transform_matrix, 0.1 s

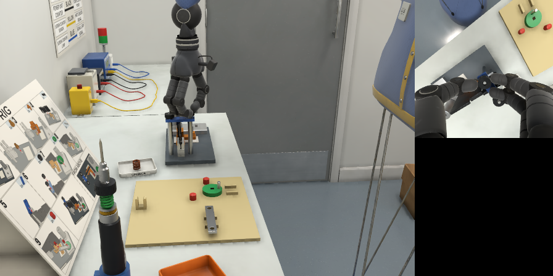R 671 -137 138, -1 1 -100, 56 83 1, 22, tips 0 -23 158, 15 22 160, -15 21 160. Camera 622 989 520, 0 -93 -38, -100 0 -1
matrix: -0.830 0.558 -0.005 0.671 0.558 0.830 0.010 -0.137 0.010 0.006 -1.000 0.138; gripper: 0.022; thumb: 0.000 -0.023 0.158; index: 0.015 0.022 0.160; middle: -0.015 0.021 0.160

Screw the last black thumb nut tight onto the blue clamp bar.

matrix: -0.985 0.172 -0.004 0.671 0.172 0.985 0.002 -0.138 0.004 0.002 -1.000 0.137; thumb: 0.000 -0.023 0.159; index: 0.015 0.021 0.160
